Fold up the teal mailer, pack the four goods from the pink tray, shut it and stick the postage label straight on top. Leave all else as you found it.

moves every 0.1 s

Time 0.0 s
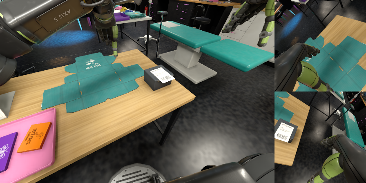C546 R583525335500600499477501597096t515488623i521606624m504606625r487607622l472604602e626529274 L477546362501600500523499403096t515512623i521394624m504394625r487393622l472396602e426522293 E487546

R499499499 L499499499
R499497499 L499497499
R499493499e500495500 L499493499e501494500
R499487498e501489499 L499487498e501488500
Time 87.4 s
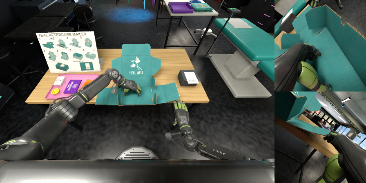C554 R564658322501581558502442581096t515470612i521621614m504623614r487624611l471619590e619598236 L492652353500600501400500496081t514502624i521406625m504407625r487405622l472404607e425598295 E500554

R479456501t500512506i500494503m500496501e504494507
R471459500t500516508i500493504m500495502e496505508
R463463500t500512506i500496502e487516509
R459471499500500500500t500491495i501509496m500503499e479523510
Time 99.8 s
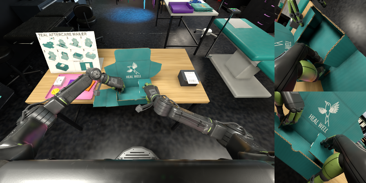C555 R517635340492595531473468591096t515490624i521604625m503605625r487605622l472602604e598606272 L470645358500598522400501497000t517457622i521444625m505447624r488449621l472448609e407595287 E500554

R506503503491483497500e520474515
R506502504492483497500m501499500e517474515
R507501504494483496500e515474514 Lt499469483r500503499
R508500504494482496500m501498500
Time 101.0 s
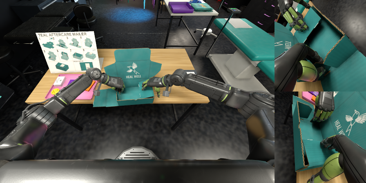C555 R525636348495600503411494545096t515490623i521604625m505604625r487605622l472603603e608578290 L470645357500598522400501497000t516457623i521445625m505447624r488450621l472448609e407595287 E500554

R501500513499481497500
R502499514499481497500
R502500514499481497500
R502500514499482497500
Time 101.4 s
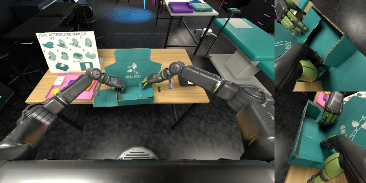C555 R526636354498600501402498518096t515490623i521604625m504604626r487605622l472603603e600577297 L470645357500598522400501497000t516457623i521445625m505447624r488450621l472448609e407595287 E500554

R501500514500482497500
R501500513500483498500m499499500 Lt498469482i498528484r500503499
R501499508500489499500
R501499502500496499500
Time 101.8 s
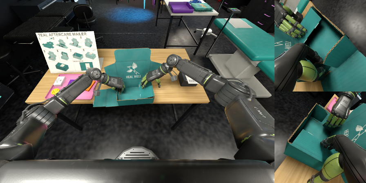C555 R527636359500600500400500495096t515490623i521604625m504605626r487605622l472603603e591577302 L471645357500598521400501497000t516457622i521445625m505447624r487450621l472448609e407595286 E500554

hold
Lt498470483r501504498
Rm500498500
Rt500509501i500493501m500494500r500495500l500498501
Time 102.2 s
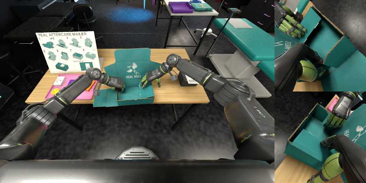C555 R527636359500600500400500495096t515490623i521604625m504605625r487605622l472603603e591577302 L470645357500598522400501497000t516457623i521445625m505447624r488450621l472448609e407595286 E500554

R500501500t500515501i500485501m500488500r500488500l500494503
R500503499t500513500m500488500r500489500
R501504499t500510500i500489500m500488500r500489500
R502503499t500513500i500488500m500488500r500488500
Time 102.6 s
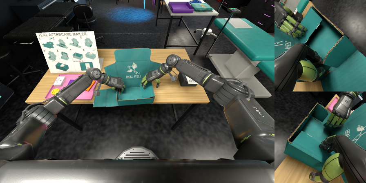C555 R527637359500600500400500495074t515504624i521592625m503595625r488593622l472597606e591577302 L470645357500598521400501497000t516457623i521445625m505447624r488450621l472448609e407595286 E500554

R502503499t500514500i500488500m500488500r500488500l501492503
R501503499t500513500i500502500m500502500r500488500l501480503
R501504499t500510500r500488500
R501503499t500508500r500500499l500488500
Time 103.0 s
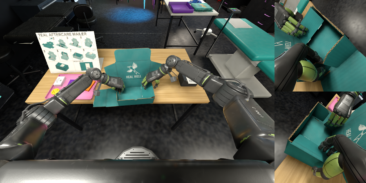C555 R527638359500600500400500495053t515520625i521586626m503589626r487580622l473582610e590578302 L470645357500598521400501497000t516457623i521445625m505447624r488450621l472448609e407595286 E500554

R502503500t500509500r500502499l500489500
R501503500t501503499i500495500m501496500r500505500l500509500
R501504499t501502499i500493500m501494500r500501500l500510500
R501504499t500501499i500493500m500494500l500508499
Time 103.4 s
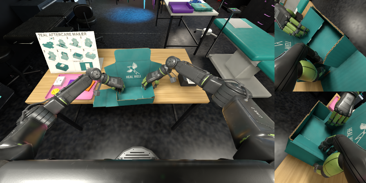C555 R527640359500600500400500495045t516528624i521586625m504588625r487583621l472582610e590579302 L470645357500598521400501497000t516457623i521445625m505447624r488450621l472448609e407595286 E500554

R501504499t500502499r500499500
R501504499i500496500m500497500r500499500l500499500
R502504499t500502500i500496500
R501504499l500499500
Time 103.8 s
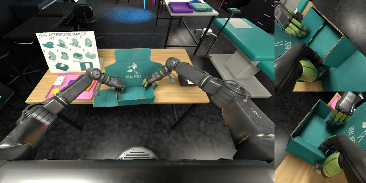C555 R527642360500600500400500495039t516530623i521583625m504585625r487582621l472582609e590580302 L470645357500598521400501497000t516457623i521445625m505447624r488450621l472448609e407595286 E500554

R501504499i500497500m500498500l500499500
R501504499t500502500i500497500l500498500
R501504499i500496500m500498500
R501504499t500502500m500498500r500499500l500498500 Lm500510495
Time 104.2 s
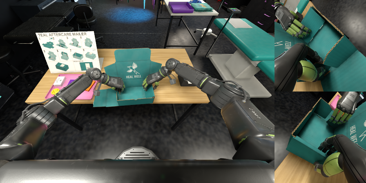C555 R527644359500600500400500495035t516532623i521581625m504583625r487581621l472580609e589580302 L470645357500598521400501497000t516457623i521445625m505447624r488450621l472448609e407595286 E500554

R501504499i500496500
R501504499t500502500m500498500l500498500
R501504499i500496500r500499500
R502504499m500498500
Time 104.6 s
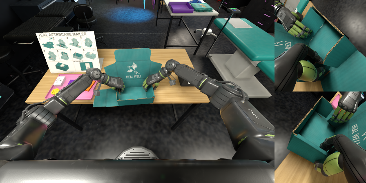C555 R528645359500600500400500495031t516534623i521579625m504581625r487580621l472578609e589581301 L470645357500598521400501497000t516457622i521445625m503447624r488450621l472448609e407595286 E500554

R502503499t500501500l500499500
R502503499t500502499i500496499m500498499l500498500
R501502499t500503499r500499500
Rt500504499i500496500m500498500
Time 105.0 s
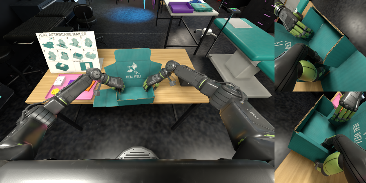C555 R528647359500600500400500495027t516536623i521576625m504579625r487580621l472576609e588582301 L470645357500598521400501497000t516457622i521445625m503447624r488450621l472448609e407595286 E500554

Rt500504499i500496500
Rt500504499i500495500m500498500r500499500
Rt500505498i500495499m500498499l500499500
Rt500506498i499494499m500497499r500498500
Rt500507498i499493499l500499500
R502499500t501508497r500498500
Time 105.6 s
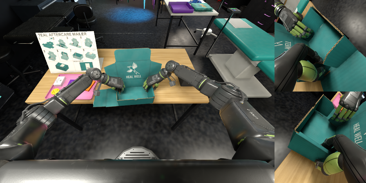C555 R528647359501600500400500495022t516539622i521575625m504577624r488578621l472575609e588582301 L470645357500598521400501497000t516457622i521445625m503447624r488450621l472448609e407595286 E500554

Rt501509497i500492499m500497500r500498500
R502499499t501510497i500491499r500498500l500499500
R502499499t501510496i500490498m500496499r500498500 Lr501505498
R503499499t501512495i500489498m500495499r500498500
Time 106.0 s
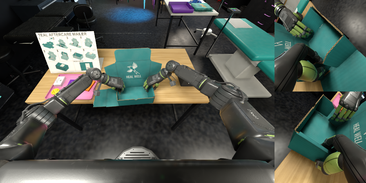C555 R529647360500600500400500495021t516540622i521575625m504577625r488577621l472574609e589582301 L471645357500598521400501497000t516457622i521445625m503447624r488450621l472448609e407595286 E500554

R503499499t502513495i500488498m500494499r500497500l500499500
R503499499t502514494i500488498
Rt502515494i500487498
Rt502516493i499486497m500494498r500497499
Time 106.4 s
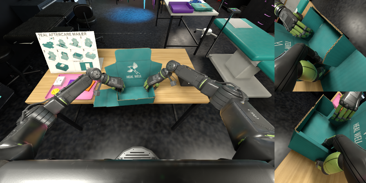C555 R529647360500600500400500495019t516541622i521574625m504576625r487576622l472574609e589582301 L471645357500598522400501497000t516457622i521445625m503447625r488449621l472448609e407595286 E500554

Rt502517493m500494499r500496499
Rt502517492i499485497m500493499l500499500
Rt503518492 Lr501506497
Rt503519491i500485497
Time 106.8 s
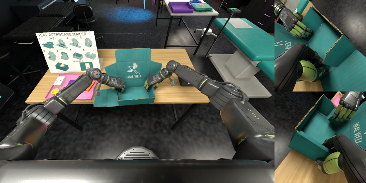C555 R529647360500600500400500495015t516542622i520572625m504573625r487574621l472573609e589582301 L471645357500598522400501497000t516457623i521445625m503447625r488449621l472448609e407595286 E500554

Rt503520490m500494498r500497500l500499500
R500498499t503521489i500485496m500494498
hold
Rt503522489i500484496m500494499r500496500l500499500
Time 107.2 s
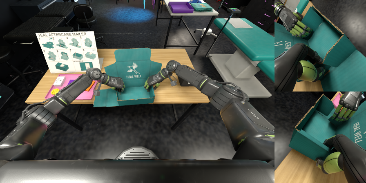C555 R530647360500600500400500495011t516545621i521570624m504571624r487572621l472572609e589582301 L471645357500598522400501497000t516457623i521445625m503447625r488450621l472448609e407595286 E500554

Rt503522489
R499498499t503523488i499484496m500494499r500496499l500499500
Ri499484495m500494498r501496499l500498500
Rt503522488i499483495
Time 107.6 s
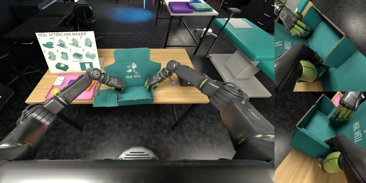C555 R530647359500600500400500495004t516548620i521566624m504568624r488569621l472570609e589582301 L470645357500598521400501497000t516457623i521445625m503448624r488451621l472448609e407595286 E500554

Rt503523487m501493498l501498500
Rt503524486i499482494
Rt503525485m500493498l500498500
Rt504526484i499481493m500492497r500496499
hold
Rt503525486i500483495m500493498l501497500 Lt498478489i499521490m501507497r501504498
R500502499t502518491i500487496m500495498r500498500l501498500 Lt499493498i500506498m500502499r500501500
R500505499t501513494i500489497m500497499 L499496499t500501500i500499500m500499500r500499500l500499500
R500504499t501510496i499492498m500498499r500499500 L499478497t500503500i500497500m500497500r500497500l500496500
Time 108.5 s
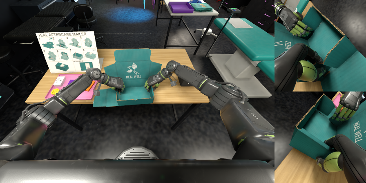C555 R529647360500600500400500495005t516547621i521566624m504568624r488568621l473568609e589582301 L470645357500598521400500497000t516459623i521444625m503447625r488450621l472448609e407594286 E500554

Rt500507497i500493498l500499500 L501458496499500499500t500500499i500500499m500500499r500499499l500499500
Rt500506498i500494499m500499500 L507452493497498496500t500501500i500498500m500498500r500498500l500498500
Rt500505498i500495499 L513458489495497492500t500509500i500491500m500490500r500490500l500490500
L518472486493496489500t499510501i500492501m500489501
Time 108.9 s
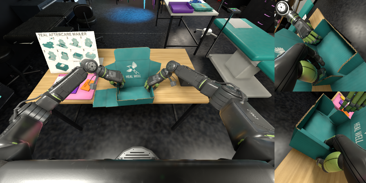C555 R529647360500600500400500495006t516546622i521566625m504568624r488568621l472568610e589582301 L473627354505598517400506494007t516463623i521440625m503442624r488445621l472443609e404590288 E500554

Rt500505498 L522484485492495487500t499509501r500490501l500492500
Rt500504499i500496499 L530492484493495485500r500494501l500494500
L538495484496497485500m501499500
L544500487502499486500r500498500
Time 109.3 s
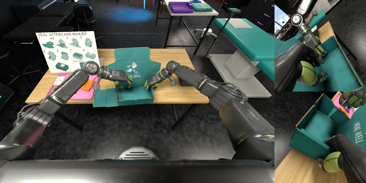C555 R529648360500600500400500495007t516546622i521566625m504568624r488568621l472568610e589582301 L487623348525596509404526486022t515471624i521435626m503435625r488435622l472433609e406595285 E500554

Rr499500500 L548504489508500488500
L549506491511500490500e520520494
L549507492512501491500e523519495
Ri499497500 L549508492513501490500e526520494
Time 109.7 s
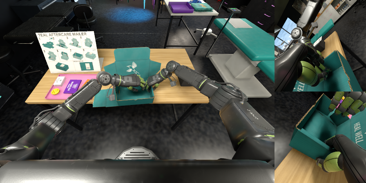C555 R529648360500600500400500495006t516546622i521566625m504568624r487568621l472568610e588582301 L508625344540589522410542492022t515472624i521435626m504434625r488434622l472432609e415604283 E500554

Rr501500500 L544507493512501491500e526518494
Rl499500500 L526503495507501495500e517511496
Rt501504499i500496499
hold
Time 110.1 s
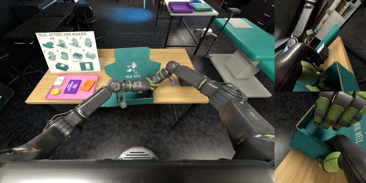C555 R529648360500600500400500495006t516546622i521566625m504568624r488569621l472568610e588582301 L520627343547583531413550498022t515472624i521435626m504434625r488434622l472432609e422609281 E500554

Rl500499500 L499499499
Rr500499500 L500502499
Rt501505498 L500511499
L500519500
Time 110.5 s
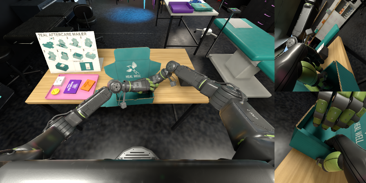C555 R529648360500600500400500495007t516546622i521566625m504568624r488568621l472568610e588582301 L520629343547583531413550498022t515472624i521435626m504434625r488434622l472432609e422609280 E500554

L500518500
L500511499
L500505499
Rl501499500
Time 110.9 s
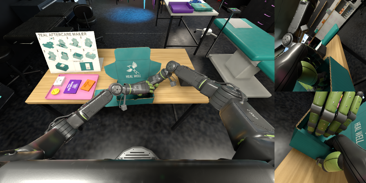C555 R529648360500600500400500495007t516546622i521566625m504568624r488568621l472568610e588582301 L520634343548582531414551498023t515472624i520434626m504434625r488434622l472432609e423611279 E500554

Li501500499
hold
Rt501503499i500497500l500499500 L500503499
Rt500501500i500499500l499500500 L500504498i501501500
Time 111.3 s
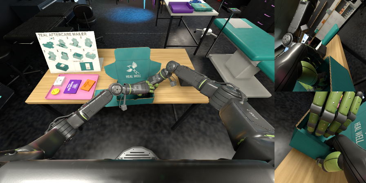C555 R529648360500600500400500495007t516546622i521566625m504568624r488568621l472568610e588582301 L520634343548582531414551498023t515472624i521433625m504434625r488434622l472432609e424611279 E500554

Rt500499500i500501500m500501500r500501500l500502500 L500506498
Rt500497500i500504500m500504500r500504500l500504500
Rt500493500i500506500m500506500r500506500l500506500 Li500503500
Rt500481501i500509500m500509501r500506500l500504500 Li500504500
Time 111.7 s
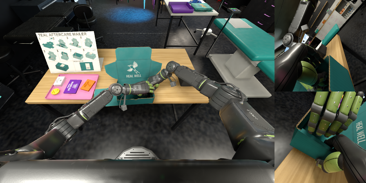C555 R529648360500600500400500495012t516543623i521569625m504570624r488571621l472571610e588583301 L520634343548582531414551498024t515472624i521432625m504434625r488434622l472432609e424611279 E500554

Rt499482502i500504500m500504501r500501500 Li500505500
Ri500498500m500499501r500497500
Rt500494500m500495500r500497500 Li501506499
Li501506499
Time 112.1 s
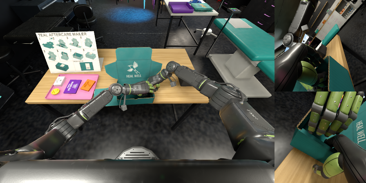C555 R530648360501600500400501495034t515524624i521572625m504573625r488572621l472574610e588583301 L520634343548582531414551498024t515472624i521432626m504434625r488434622l472432609e424611279 E500554

Li501507499
Rt500499500
L500506498500500502500i500506499
hold
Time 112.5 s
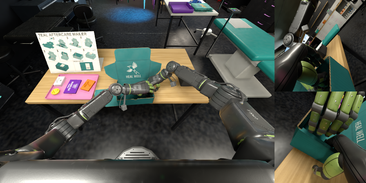C555 R530648360501600500400501495034t515523624i521571625m504572625r488572621l472574610e588583301 L520634344549582531414552498023t515472624i521434626m504434625r488434622l472432609e424611279 E500554

hold
L497485497499499502500t500510500i500495499m500490500r500490500l500490500
L491467495498497502500t500522500i500480499m500478500r500480500l499479500
L476467491497492500500t500531500i500466500m500472501r500471500l498473497
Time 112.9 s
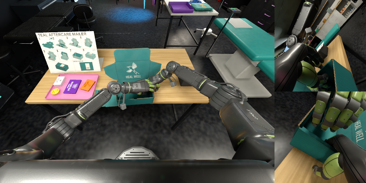C555 R529648359500600500400500495034t515523624i521571625m504572625r488572621l472574610e588583301 L519628342547583531414550496041t515482624i521427625m504423625r488423622l472421610e421609279 E500554

R499495499t500494500i500506500m500506500r500506500l500506500 L461484485495486499500t500525500i500475500m500477500r500477500l500480495
R496478498e504489504 L454495482493484499500i500486500r500486499
R493460498t500494500i500505500m500505500r500505500l500505499e508481506 L453498481493483499500l501496498
R488454497t500485500i500514500m500514500r500514500l501510499e506480506 L454498482493483499500l501500500
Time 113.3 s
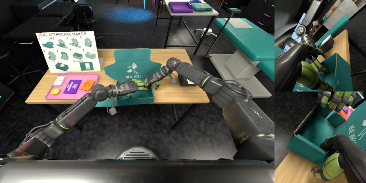C555 R528640360501600500400501495045t515517624i521577625m504577625r488577621l472580609e591578302 L500623336540585534418550472091t515507624i521400626m504401625r487400621l472401605e406609266 E500554

R482459495t500482500i500518500m500517500r500518500l501514498e500483507 L456498483493483499500m500499500
R470472492i500514500r500514500 L456498484493483499500l501500500
R461489488t500493500l500504499 L457499484493483499500l500499500
R460507487l499503499 L457500484493483499500
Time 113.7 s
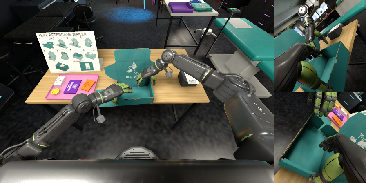C555 R516628357501600500400501495080t515500624i521594626m504594625r488595622l473593608e588574305 L481623329533588534429547448092t515507624i521400626m504400626r487399621l473400605e396607248 E500554

R466522489 L458502483493483500500t500506498i500494498m500493499r500494500l499495497e487493459
R480535493 L460507481495483500500t500514494i500482491m500483493r500482493l500486491e493495453
R494541497 L463513480498482499500t500522489i500474483m500476486r500474485l498478482
R501537498 L466520480500482499500t499523485i500481486
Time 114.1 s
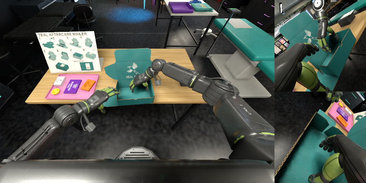C555 R507642354501600499400501495081t515499624i521595626m504594625r488595622l472596607e581581305 L464626322526590536446544428096t515521619i521383617m504383618r487382614l472387596e393604228 E500554

R502528499 L469525479502482499500t499514489i500487490m500487491
R501522500 L469529479503481499500t501506494m500493495r500495496l499496495
R501518499 L469530479503481499500t501502497l499496495
R501510499 L470530480503482500500r500498498
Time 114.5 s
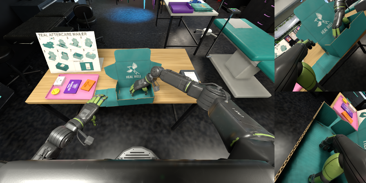C554 R507652354500600500400500495081t515499624i521595626m504593624r488595622l472596607e578586304 L450637314518587545468549418096t515535608i521370607m504370609r487370605l471379588e403604203 E500554

R502507499 L471531481503482500500
Rm500502501 L473534484503481499500
L476537487503482499500
L485543493503484500500
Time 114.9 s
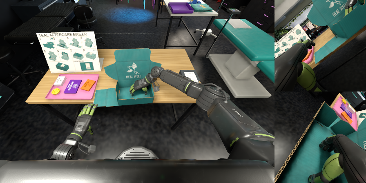C554 R506652355499600500400499495081t515499624i521595626m504593624r488595622l472596607e577586304 L437651307506585553491553416096t515536607i521370607m504370609r487369604l470377586e422606190 E500554

Rt500501500m500503501 L493549499504486500500
Rm500503502 L501552505505488500500
Rm500504502 L505549507504491501500
Rm499504502 L505530505502495501500
